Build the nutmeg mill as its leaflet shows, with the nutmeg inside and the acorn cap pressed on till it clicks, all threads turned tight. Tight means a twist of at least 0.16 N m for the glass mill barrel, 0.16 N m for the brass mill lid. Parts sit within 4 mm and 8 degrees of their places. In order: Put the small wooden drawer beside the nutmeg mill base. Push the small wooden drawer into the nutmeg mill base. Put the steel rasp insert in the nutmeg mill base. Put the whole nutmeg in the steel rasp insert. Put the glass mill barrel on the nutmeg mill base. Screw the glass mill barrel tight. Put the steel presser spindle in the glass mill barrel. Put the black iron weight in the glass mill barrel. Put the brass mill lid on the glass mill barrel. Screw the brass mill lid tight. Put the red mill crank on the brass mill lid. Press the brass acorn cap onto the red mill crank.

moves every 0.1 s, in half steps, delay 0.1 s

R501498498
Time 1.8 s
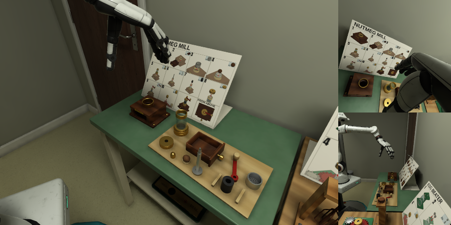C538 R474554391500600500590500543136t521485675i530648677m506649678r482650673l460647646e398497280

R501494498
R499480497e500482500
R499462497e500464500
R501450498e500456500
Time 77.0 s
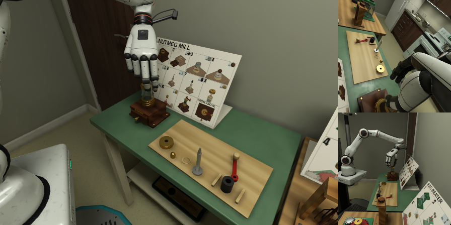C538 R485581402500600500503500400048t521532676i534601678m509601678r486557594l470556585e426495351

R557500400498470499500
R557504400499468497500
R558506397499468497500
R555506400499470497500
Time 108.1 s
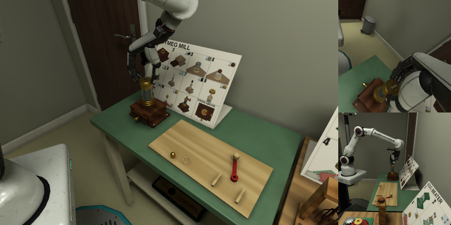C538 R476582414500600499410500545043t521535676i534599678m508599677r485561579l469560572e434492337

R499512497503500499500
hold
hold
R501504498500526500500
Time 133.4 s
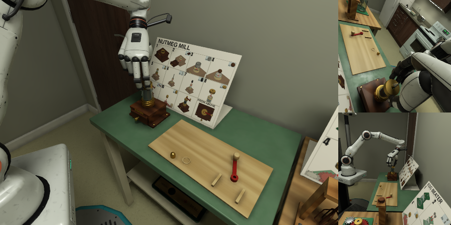C538 R476586414500600500492500400041t513536675i535598678m509599678r486560579l469559572e426500358

Rt518523495m499489496
Rt509512498i498494499m500494498
Rt499500500i500499500m500499500
Rt499499500i500501500m500501500
Rt500498500i500502500m500502500
Rt501498500i500502500m500502500
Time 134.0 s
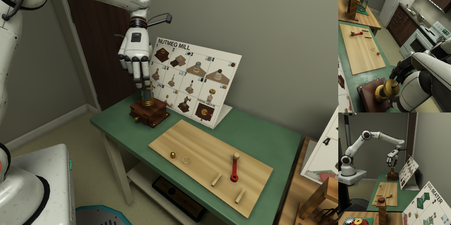C538 R476586414500600500492500400044t511534675i536599678m509600678r486560579l469559572e426500358

Rt501498500i500503500m500502500
Rt504494501i499506500m500505500r500500504l501498504
Rt506495501i498505500m500504500r500498505l500498504
Rt507496501i498502500r500497510l501497508
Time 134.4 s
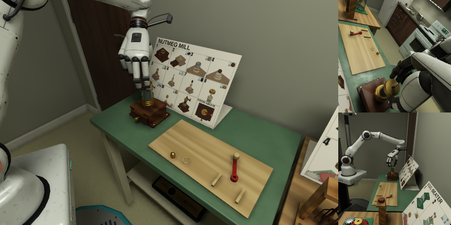C538 R476586414500600500491500400051t513531676i536603678m509603678r486560580l469559573e426500358

Rt505499500i499500500l500499505
Rt503499500r500500505
Rr500500503l500500502
Rt501500500r500500503l501500502
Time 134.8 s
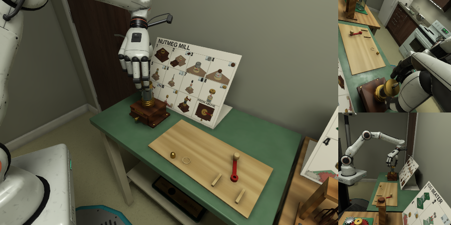C538 R476586414500600500491500400057t520528676i534606678m509606678r486558590l469557580e426500358

Rt501500500r500500503l501500502
Rr500500502l501500502
R499486497l500500502
R499464497l500499502
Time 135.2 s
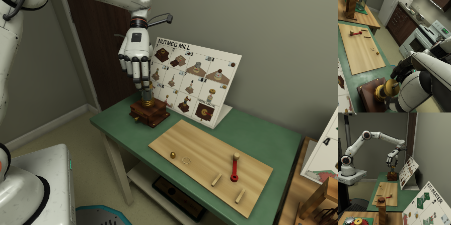C538 R476586414500600500491500400057t521527676i534606678m509606678r486558593l470556583e426500358

R503438497500488500500
R509416495500470500500
R519408491500456500500
R532416486500448500500l501500500
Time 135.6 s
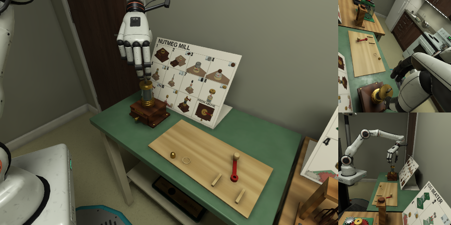C538 R477570414500600501506501400057t521527676i534606678m509606678r486557593l469555584e424497355

R546428479498444499500
R558440473498444499500
R563454471499444497500
R565466467501444498500
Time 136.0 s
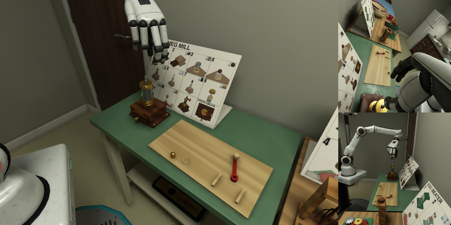C538 R489556410499600500546501411057t521527676i534606678m509606678r486557593l470555584e420491346

R566474464501444498500
R566482464502444496500
R566488464502442496500
R564494463502442496500
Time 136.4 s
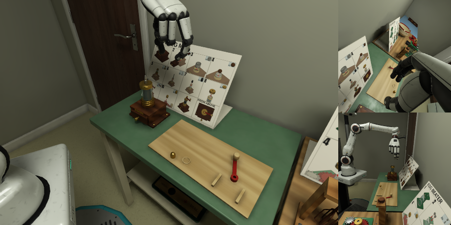C538 R503552403498600499580501439057t521527676i534606678m509606678r486557593l470555584e417485334

R563500462502444496500
R563504462502444496500
R561508461503444497500
R559512460503444497500
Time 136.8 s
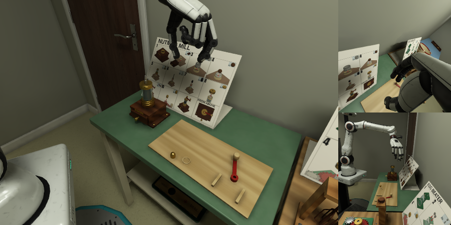C538 R517552395498600498598502479057t521527676i534606678m509606678r486557593l470555584e414482323

R556516461503444497500
R554518462503444497500
R551518463503448497500
R544518465503454497500
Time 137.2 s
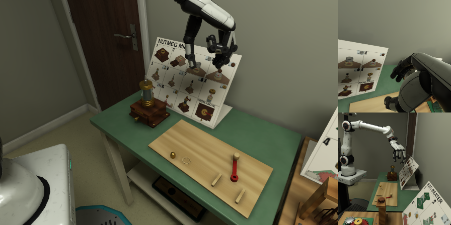C538 R529556387498600498597502522057t521527676i534606678m509606678r486557593l470555584e414481317

R540522468503458497500
R539524467503458497500
R539526467503458499500
R538524469504458500500
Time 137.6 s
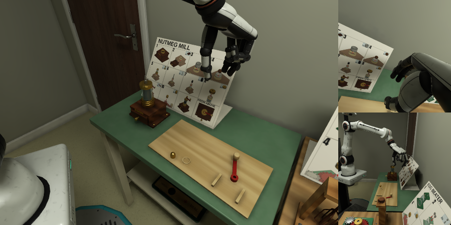C538 R538561381499600498584501554057t521527676i534606678m509606678r486557593l470555584e419482316

R536528468504456500500
R535532465503454499500
R536538463503454499500
R537544460502448501500
